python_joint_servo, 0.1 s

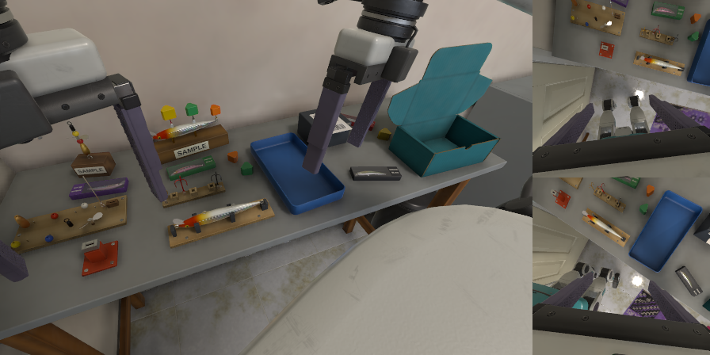R joints 36 104 -9 123 123 -98 30, 289 -364 1055, 5 18 -98, 5 -98 -18, 128. L joints 119 6 -87 87 -61 97 -96, 371 -38 1085, 0 0 -100, 0 -100 0, 128. Torso joints 322. Base. Camera 130 -57 1297, 53 -51 -68, -69 -72 0
right.servo_j([0.630, 1.822, -0.154, 2.147, 2.151, -1.714, 0.528])
right.gripper.move(0.128)
left.servo_j([2.081, 0.109, -1.523, 1.526, -1.066, 1.686, -1.681])
left.gripper.move(0.128)
torso.move(0.322)
base.move(0.000, 0.000, 0.000)

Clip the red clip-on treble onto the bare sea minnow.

right.servo_j([0.722, 1.693, -0.272, 2.048, 2.105, -1.718, 0.436])
left.servo_j([2.081, 0.108, -1.524, 1.524, -1.066, 1.686, -1.682])
